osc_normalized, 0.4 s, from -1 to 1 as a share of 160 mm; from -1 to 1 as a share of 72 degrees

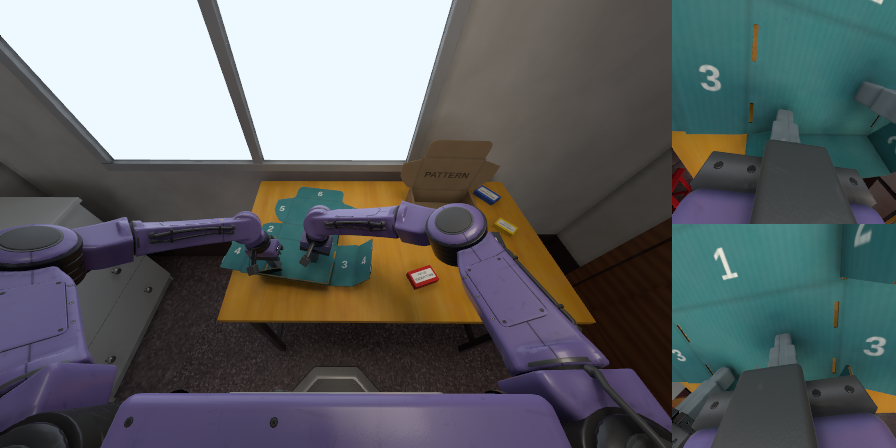R 511 75 775, 3 14 -99, -16 -98 -14, 0. L 478 198 780, -3 -21 -98, -15 -97 21, 0. Base. Head 0 52. Camera 122 0 1457, 62 0 -79, 0 -100 0

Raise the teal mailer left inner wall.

[0.000, 0.000, 0.000, 0.000, 0.000, 0.000, 1.00, 0.407, 0.308, 0.089, -0.006, 0.005, 0.000, 0.47, 0.000, 0.000, 0.000, 0.000, 0.000]
